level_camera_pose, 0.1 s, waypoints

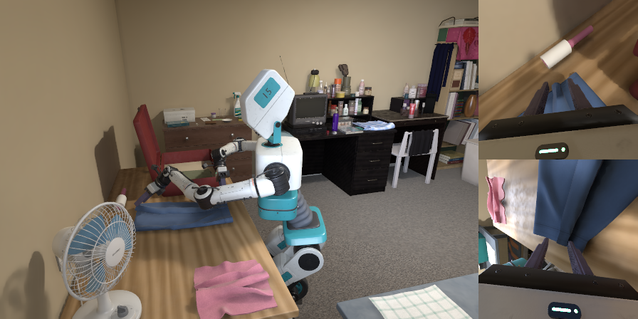R -90 728 1411, 14 79 -60, -19 61 77, 50. L -536 732 1419, -72 68 14, 30 13 94, 50. Base. Camera 783, -1 34 94, 100 2 0
R477682603514579440481561577050 L366683605428568514530513594050 B500500500

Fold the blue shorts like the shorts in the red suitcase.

R475679601513584447481555581050 L368680602428568514530512595050
